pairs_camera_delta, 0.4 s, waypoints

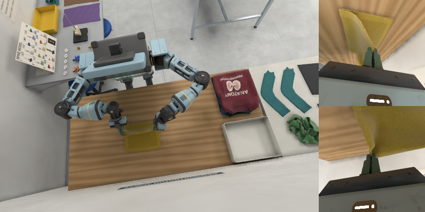R -260 189 1130, 16 85 51, 98 -18 -1, 3. L -29 154 1118, -37 55 75, 12 82 -55, 4. Base. Camera 1270, -9 -32 -94

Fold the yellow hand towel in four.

R: position x=+12 y=+60 z=+30 rotation rx=+4.7 ry=-0.9 rz=-0.1 grip=-2 | L: position x=+12 y=+59 z=+30 rotation rx=+4.6 ry=-0.9 rz=-0.1 grip=-3 | base forward=+0 left=+0 turn_left=+0.0
